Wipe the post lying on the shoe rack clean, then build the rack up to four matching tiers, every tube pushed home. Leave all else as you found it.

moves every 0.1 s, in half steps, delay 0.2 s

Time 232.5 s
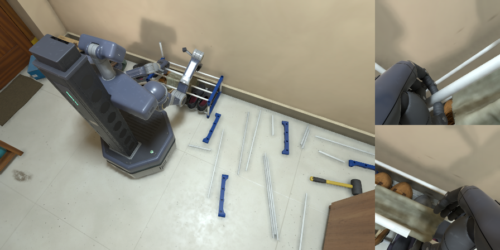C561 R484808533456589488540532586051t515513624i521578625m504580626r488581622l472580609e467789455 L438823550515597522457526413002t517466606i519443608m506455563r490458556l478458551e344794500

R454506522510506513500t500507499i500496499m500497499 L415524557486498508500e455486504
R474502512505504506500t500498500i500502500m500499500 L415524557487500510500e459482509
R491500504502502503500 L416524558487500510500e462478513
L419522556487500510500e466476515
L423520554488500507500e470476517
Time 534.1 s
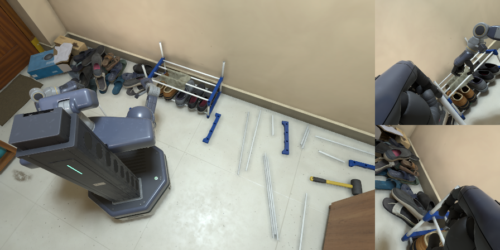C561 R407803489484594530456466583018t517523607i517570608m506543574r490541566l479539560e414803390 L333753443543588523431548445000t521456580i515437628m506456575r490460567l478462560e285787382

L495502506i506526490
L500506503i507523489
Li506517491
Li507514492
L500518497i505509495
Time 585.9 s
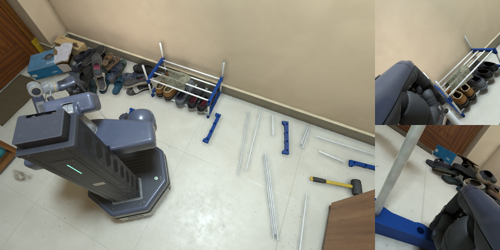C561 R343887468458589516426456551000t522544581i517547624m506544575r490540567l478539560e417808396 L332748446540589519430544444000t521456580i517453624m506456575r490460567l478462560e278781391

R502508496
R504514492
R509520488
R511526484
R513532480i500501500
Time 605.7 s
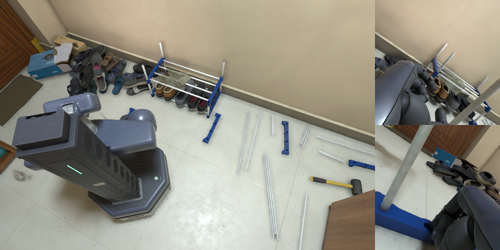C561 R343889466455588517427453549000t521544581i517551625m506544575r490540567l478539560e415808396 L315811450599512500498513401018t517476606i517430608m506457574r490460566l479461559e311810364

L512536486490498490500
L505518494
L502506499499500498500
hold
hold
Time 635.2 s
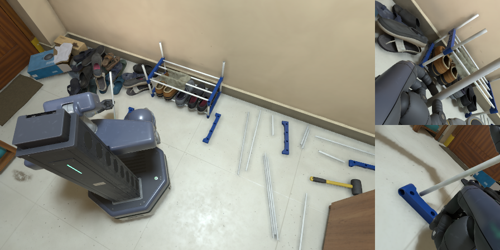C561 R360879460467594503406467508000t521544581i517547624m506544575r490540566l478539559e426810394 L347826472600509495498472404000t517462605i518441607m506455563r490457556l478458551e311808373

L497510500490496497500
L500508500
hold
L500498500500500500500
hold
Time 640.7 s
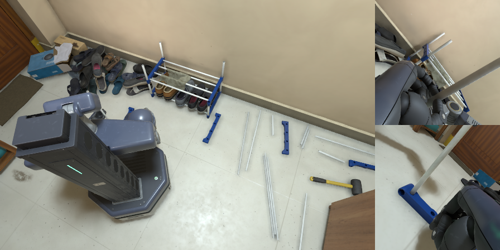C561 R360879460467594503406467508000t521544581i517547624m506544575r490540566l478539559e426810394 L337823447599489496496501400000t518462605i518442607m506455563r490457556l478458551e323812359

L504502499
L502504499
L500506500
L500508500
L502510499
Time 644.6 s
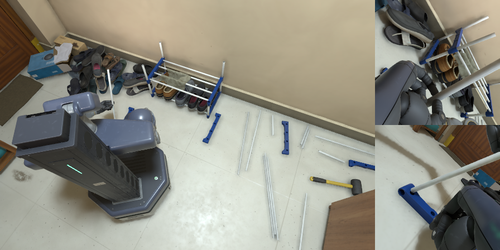C561 R360879460467594503406467508000t521544581i517547624m506544575r490540566l478539559e426810394 L346827472600502498499461408000t517462605i518441607m506455563r490457556l478458551e311808373

R497500522495504494500
R496502538493506488500
R493502550489508486500
R492502556488510484500
R494502555491512484500
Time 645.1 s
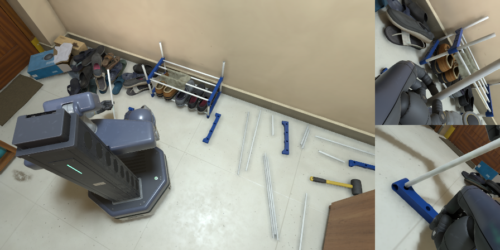C561 R359880466473596500404474513000t521544581i517547624m506544575r490540566l478539559e424808399 L346827472600503498499461408000t517462605i518441607m506455563r490457556l478458551e311808373

R495500544493508488500
R498500527494504492500
R500498513
hold
hold
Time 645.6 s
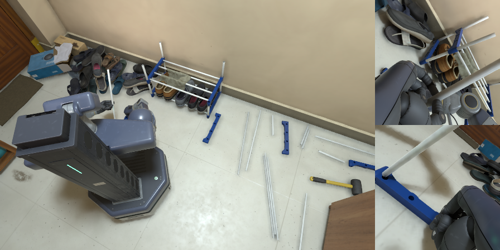C561 R358881477484598493403485521000t521544581i517547624m506544575r490540566l478539559e419800415 L346827472600502498499461408000t517462605i518441607m506455563r490457556l478458551e311808373

hold
L502500499t503483490
R500498500500502500500 L503500500
L503502500
L502504499
L502504499
hold
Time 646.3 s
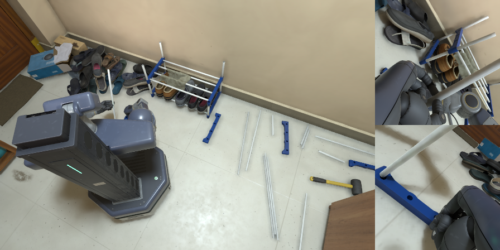C561 R358880477484598493404486522000t521544581i517547624m506544575r490540566l478539559e419800415 L346828472600502498499461408000t517462605i518441607m506455563r490457556l478458551e311808373

L502500503
L502500506
L502500506
L500498500503500500500
L489488473514500495500
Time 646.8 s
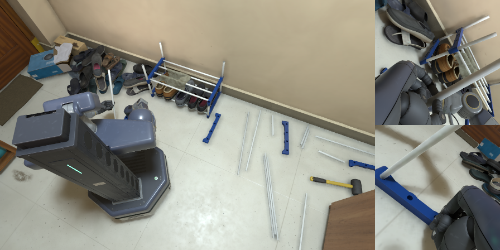C561 R358880477484598493404486522000t521544581i517547624m506544575r490540566l478539559e419800415 L346828473600502498499461408000t517462605i518441607m506455563r490457556l478458551e311808374

L478480441526500491500
L470478425533500487500
L468480421535500486500
L468486421532502486500
L470492425530502487500
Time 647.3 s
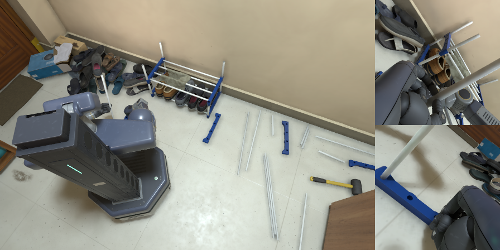C561 R358880477484598493404485522000t521544581i517547624m506544575r490540566l478539559e419800415 L342825463600497498497477403000t517462605i518441607m506455563r490457556l478458551e316810366

L481498449521502491500
L493502478509502496500
L498504494
hold
L500504500
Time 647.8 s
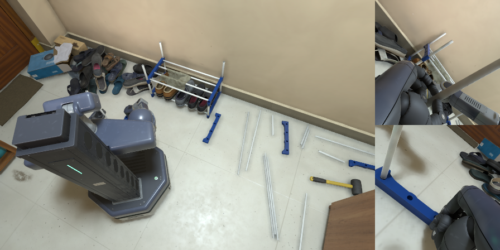C561 R358880477484598493404485522000t521544581i517547624m506544575r490540566l478539559e419800415 L336823447599488496496499400000t517462605i518441607m506455563r490457556l478458551e322811359

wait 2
L502502499
hold
L503500500
hold
L503502500
L503502500
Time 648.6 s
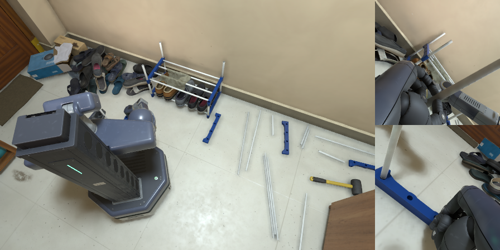C561 R358880477484598493404486522000t521544581i517547624m506544575r490540566l478539559e419800415 L336823447599488496496499400000t517462605i518441607m506455563r490457556l478458551e322811359

L503504500
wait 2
L502502499
L502498499
L500496500
L500494500
L500494500
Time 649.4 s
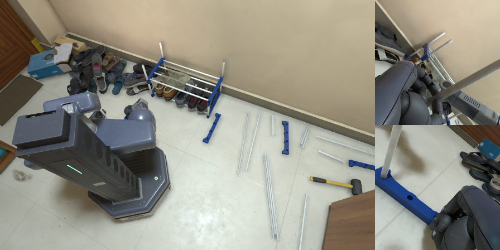C561 R358880477484598493404486522000t521544581i517547624m506544575r490540566l478539559e419800415 L337823447599488496496499400000t517462605i518441607m506455563r490457556l478458551e323812359

hold
hold
L512496526491500504500
L523496553479500509500
L528502567471500512500
L532508571468498514500
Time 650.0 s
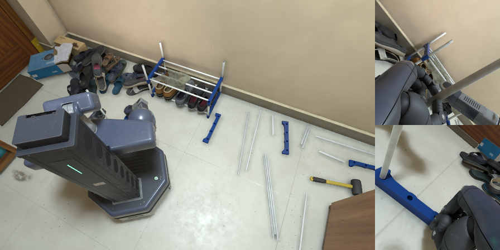C561 R358880477484598493404486522000t521544581i517547624m506544575r490540566l478539559e419800415 L337822450599489496496496400000t517462605i518441607m506455563r490457556l478458551e322811360

L533516573468498517500
L532522569469500516500e459486546
L523520550477498513500
L512516529486498508500
L507512512
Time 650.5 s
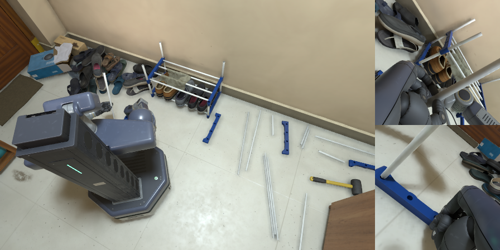C561 R358880477484598493404486522000t521544581i517547624m506544575r490540566l478539559e419800415 L346825469600501497497468405000t517462605i518441607m506455563r490457556l478458551e313809370

L502508503
hold
L500500500
L500500503
L502500506
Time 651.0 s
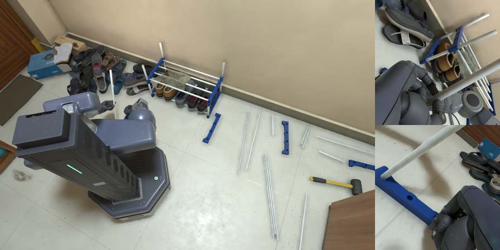C561 R358880477484598493404486522000t521544581i517547624m506544575r490540566l478539559e419800415 L348829472600504497499462408000t517462605i518441607m506455563r490457556l478458551e311808373

L504502505
L504502505
hold
hold
hold
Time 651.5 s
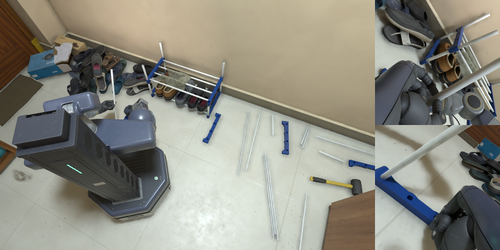C561 R358880477484598493404486522000t521544581i517547624m506544575r490540566l478539559e419800415 L348829474600504497499462408000t517462605i518441607m506455563r490457556l478458551e310808374

L487488470514500495500
L473478438526500488500
L466476425531500484500
L465480424534500485500
L465486424535500483500
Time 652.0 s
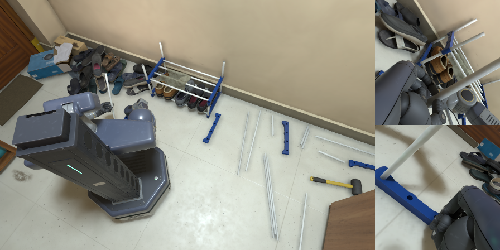C561 R358880477484598493404485522000t521544581i517547624m506544575r490540566l478539559e419800415 L344826465600499498498474404000t517462605i518441607m506455563r490457556l478458551e314809369

L467492427532502486500
L480496450520502490500
L490498477509502496500
L497500492
L498500497502502499500
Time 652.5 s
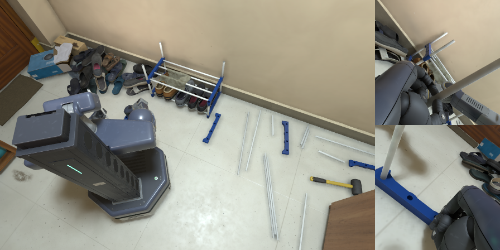C561 R358880477484598493404486522000t521544581i517547624m506544575r490540566l478539559e419800415 L337823449599488497497498400000t517462605i518441607m506455563r490457556l478458551e322811360

Lt504483489
hold
hold
R494482505501500502500
R487462512502500503500
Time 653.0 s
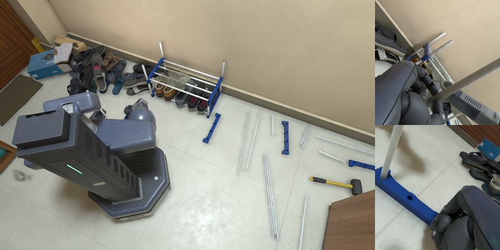C561 R358880477484598493404486522000t521544581i517547624m506544575r490540566l478539559e419800415 L336824448599488496496500400000t518462605i518442607m506455563r490457556l478458551e321811360

R480438523502502506500
R473418531502502509500
R468406534500502510500
R468404534500504510500
R468402534503504510500
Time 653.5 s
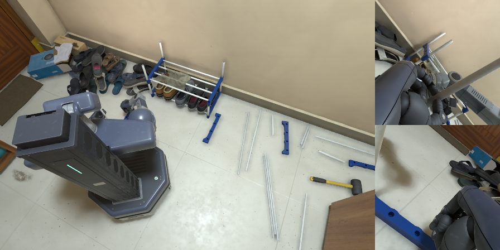C561 R353865483478597495405480523000t521544581i517547624m506544575r490540566l478539559e419800415 L336824448599488496495500400000t518462605i518442607m506455563r490457556l478458551e321811360

R470402530503502510500
R473400521502500509500
R474396512500500507500
R475394507500502507500
R477394503502502509500
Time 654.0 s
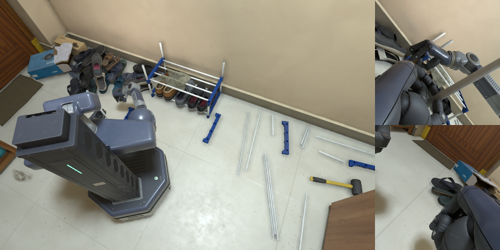C561 R344838491470595497407472525000t521544581i517547624m506544575r490540566l478539559e416797419 L336824448599488496495500400000t518462605i518442607m506455563r490457556l478458551e321811360

R479396499502500509500
R479396496500498507500
R482396489500498507500
R484396479500500507500
R488396471499500506500
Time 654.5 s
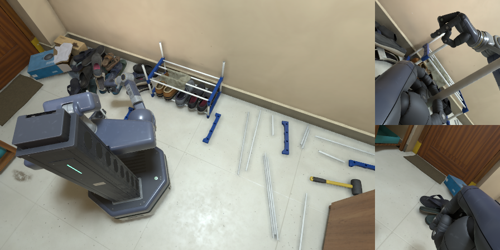C561 R338809491463593498410465525000t521544581i517547624m506544575r490540566l478539559e414794423 L336824448599488496495500400000t518462605i518442607m506455563r490457556l478458551e321811360

R489396468501500504500
R491400464501500504500
R493402458501498504500
R499406448501498504500
R501408442
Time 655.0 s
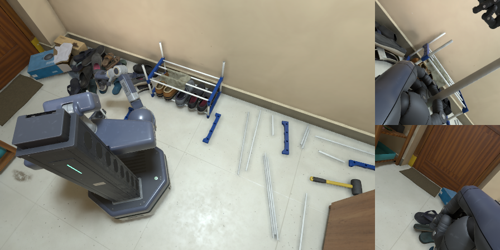C561 R334781482459591499412460525000t521544581i517547624m506544575r490540566l478539559e411790426 L336824448599488496495500400000t518462605i518442607m506455563r490457556l478458551e321811360

R503412438501500502500
R505416434501502502500
R510422427501502502500
R514428422502502503500
R517438420
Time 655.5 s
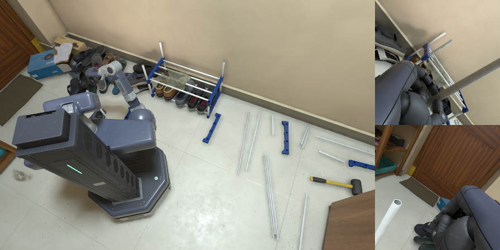C561 R335756465456590501413458525000t521544581i517547624m506544575r490540566l478539559e408786429 L336824448599488496495500400000t518462605i518442607m506455563r490457556l478458551e321811360

R515450424503502500500
R502474446
R487502470500502500500
R483516488
R486518498
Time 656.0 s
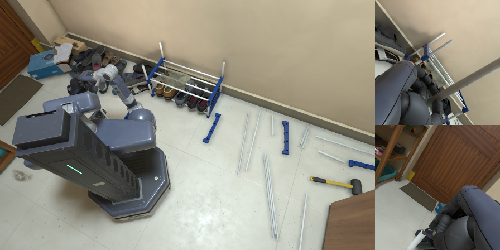C561 R337744448455589504414456526000t521544581i517547624m506544575r490540566l478539559e404782430 L336824448599488496495500400000t518462605i518442607m506455563r490457556l478458551e321811360

R492512503
hold
hold
hold
R499510506
R497520512
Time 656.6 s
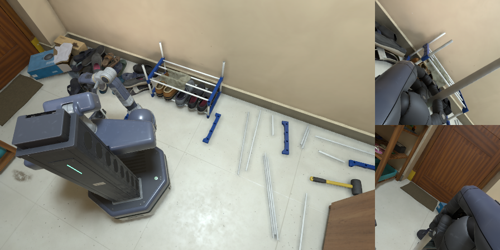C561 R334747447455589504414456526000t521544581i517547624m506544575r490540566l478539559e403785427 L336824448599488496495500400000t518462605i518442607m506455563r490457556l478458551e321811360

R497520510
R500514503 Lt503486492i503513492
R500508500 Lt501495498i501505498
R502506499 Lt500501500i500499500
R503508498 Lt500502500i500498500
